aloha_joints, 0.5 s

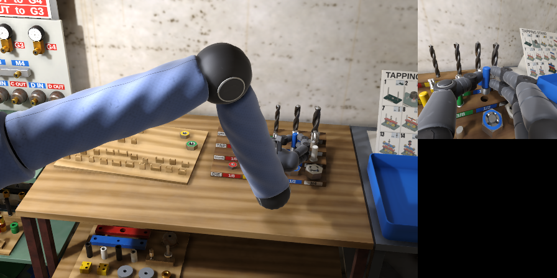R joints 51 121 -134 90 59 -39 -152, 18 -1216 118, 37 -93 -6, -93 -37 -1, 11, tips 0 -20 176, 15 14 178, -15 14 178. Torso joints 662. Base. Camera -827 -118 967, 64 -56 -53, -66 -76 1
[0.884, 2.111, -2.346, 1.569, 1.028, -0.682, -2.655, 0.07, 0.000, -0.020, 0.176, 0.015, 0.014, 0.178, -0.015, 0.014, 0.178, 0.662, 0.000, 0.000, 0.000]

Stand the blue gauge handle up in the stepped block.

[0.927, 2.053, -2.391, 1.510, 1.025, -0.720, -2.634, 0.00, 0.000, -0.011, 0.173, 0.015, 0.007, 0.175, -0.015, 0.007, 0.175, 0.662, 0.000, 0.000, 0.000]
